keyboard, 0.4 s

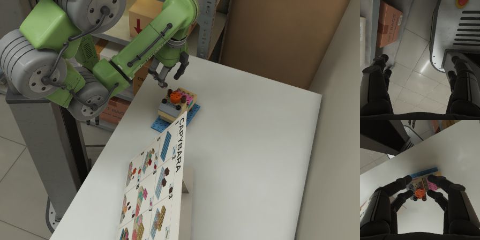R 13 843 816, -10 99 9, 70 1 72, 31, tips 18 -24 147, 18 24 147, -18 23 146, -18 -23 147. L -289 1331 1083, -9 99 12, 8 13 -99, 126, tips 18 74 147, 18 -74 147, -18 -74 147, -18 74 147. Base. Camera 1815, 5 79 61, 100 -6 0

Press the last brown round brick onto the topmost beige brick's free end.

R> d29 r40 w33 i6 l5 z29 thumb 0 -14 0 index 0 15 0 middle 0 15 0 ring 0 -15 0
